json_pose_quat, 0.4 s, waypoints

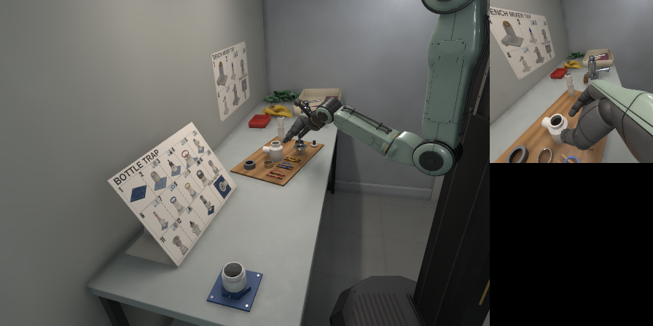R 439 -356 127, 67 -16 -73, -25 -97 -2, 18, tips 19 30 149, 20 82 150, 8 52 90, -13 48 80. Base. Camera 487 779 617, 11 -88 -47, -99 -7 -10
{"arm": {"position": [0.439, -0.356, 0.127], "rotation": [0.036, 0.922, -0.123, 0.366], "gripper": 0.018, "thumb": [0.019, 0.030, 0.149], "index": [0.020, 0.082, 0.150], "middle": [0.008, 0.052, 0.090], "ring": [-0.013, 0.048, 0.080]}, "base": [0.000, 0.000, 0.000]}

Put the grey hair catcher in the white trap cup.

{"arm": {"position": [0.388, -0.443, 0.120], "rotation": [0.067, 0.913, -0.175, 0.362], "thumb": [0.019, 0.031, 0.149], "middle": [0.008, 0.052, 0.089], "ring": [-0.014, 0.048, 0.079]}}
